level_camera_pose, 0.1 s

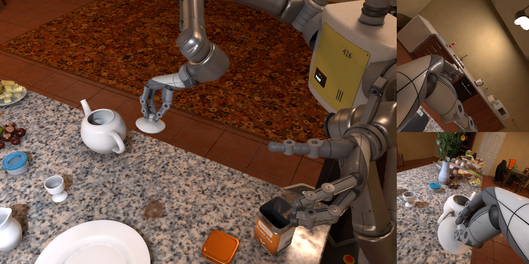R -135 592 755, -32 92 -23, -86 -18 48, 10, tips 16 37 134, 25 62 135, 6 65 136, -11 59 131. L 126 361 326, -100 0 -9, -9 -1 100, 104, tips 9 10 133, 25 -112 135, 7 -113 135, -11 -113 131. Camera 764, 0 66 75, 100 1 0
R466648439468592477414482548010t500500500i500500500m500500500r500500500 L532590331400500491491499600104t500500500i500500500m500500500r500500500

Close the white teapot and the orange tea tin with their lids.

R455646443466592479418482554000t501517494i498492497m501491496
